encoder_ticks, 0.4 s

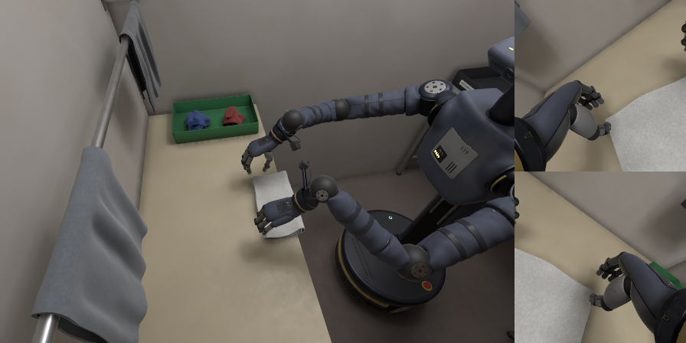R joints 66 25 -49 77 39 -72 36, 720 -140 892, 12 11 -99, 99 5 12, 41, tips 15 19 125, 21 75 126, 4 75 126, -13 75 122, -28 77 109. L joints 61 12 -41 78 22 -82 41, 708 78 891, 12 -9 -99, -99 -5 -12, 41, tips 15 -19 124, 21 -75 126, 4 -75 125, -13 -75 122, -27 -77 109. Torso joints 576. Base. Camera 814 494 1636, -10 -64 -76, -99 15 0
2801,2328,1487,2922,2495,1224,2461,41,15,19,125,21,75,126,4,75,126,-13,75,122,-28,77,109,2743,2179,1585,2931,2293,1109,2514,41,15,-19,124,21,-75,126,4,-75,125,-13,-75,122,-27,-77,109,576,0,0,2048

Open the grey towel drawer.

2779,2359,1496,3002,2476,1220,2495,42,15,19,125,21,75,126,4,75,126,-13,75,122,-27,78,109,2721,2197,1585,3008,2273,1095,2538,41,15,-19,124,21,-75,126,4,-75,125,-13,-75,122,-27,-77,109,576,0,0,2048
